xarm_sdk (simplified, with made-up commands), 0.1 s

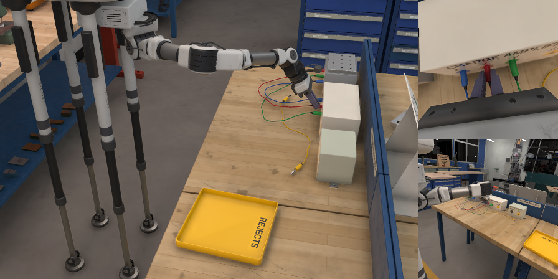R 914 22 59, 57 -2 -82, -3 -100 1, 12. Base. Camera 844 -1646 971, -17 82 -55, 98 20 -1
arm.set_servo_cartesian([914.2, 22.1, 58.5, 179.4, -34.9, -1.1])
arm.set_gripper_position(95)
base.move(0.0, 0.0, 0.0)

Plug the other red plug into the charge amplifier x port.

arm.set_servo_cartesian([913.8, 22.6, 58.5, 179.4, -35.0, -1.1])
arm.set_gripper_position(280)
base.move(-0.5, 0.0, 0.0)
